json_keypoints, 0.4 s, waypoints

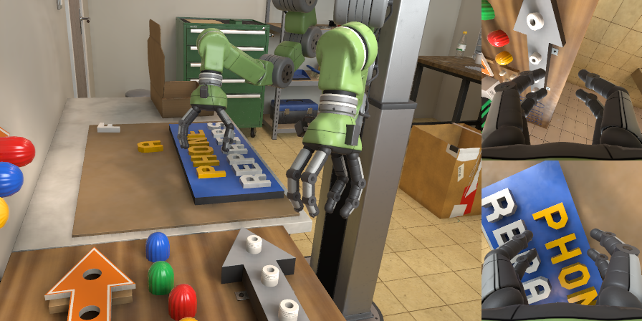R 410 112 900, 13 37 -92, 94 -34 -1, 89, tips 18 -52 147, 18 53 147, -18 52 147, -18 -52 147. L 305 561 961, 18 31 -93, -95 -20 -25, 50, tips 18 33 147, 18 -33 147, -18 -33 147, -18 33 146. Base. Camera 610 1105 1292, -26 -88 -39, -96 26 6
{"right": {"points": [394.6, 67.2, 1010.3, 358.8, 130.3, 900.2, 461.1, 92.8, 899.4], "thumb": [18.4, -52.5, 146.9], "index": [18.4, 52.5, 146.7], "middle": [-18.4, 52.2, 146.9], "ring": [-18.4, -52.4, 146.8]}, "left": {"points": [283.9, 523.3, 1073.5, 272.3, 553.5, 952.7, 338.6, 567.9, 970.3], "thumb": [18.4, 32.9, 146.8], "index": [18.4, -33.2, 146.6], "middle": [-18.4, -32.7, 146.6], "ring": [-18.4, 32.9, 146.4]}, "base": [0.0, 0.0, 0.000]}

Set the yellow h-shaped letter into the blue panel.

{"right": {"points": [354.8, 67.7, 1023.2, 332.3, 145.1, 916.1, 421.2, 65.7, 906.8], "thumb": [18.4, -57.5, 146.8], "index": [18.4, 57.4, 146.6], "middle": [-18.4, 57.1, 146.7], "ring": [-18.4, -57.3, 146.6]}, "left": {"points": [283.9, 523.3, 1073.4, 272.1, 553.6, 952.6, 338.9, 568.0, 970.3], "thumb": [18.4, 33.0, 146.8], "index": [18.4, -33.7, 146.5], "middle": [-18.4, -33.0, 146.7], "ring": [-18.4, 32.7, 146.9]}, "base": [0.0, 0.1, 0.000]}
